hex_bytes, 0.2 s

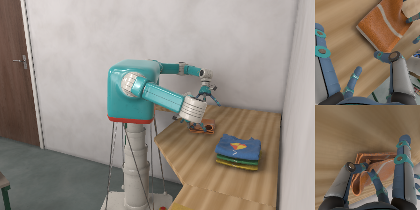R 207 530 1390, 27 85 45, 57 -52 64, 0, tips 0 -7 122, 83 0 119, 0 7 121, -75 0 122. L 300 470 1591, -9 90 -42, -18 -43 -88, 40, tips 0 27 123, 96 0 109, 0 -26 123, -92 0 112. Base. Camera 564, 0 28 96, 100 0 0

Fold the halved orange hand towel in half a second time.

80A7FF7F7800800800FFF800800800800800800800800800800800800800800800800800800AF3800800800800800800800800800800800800800800800
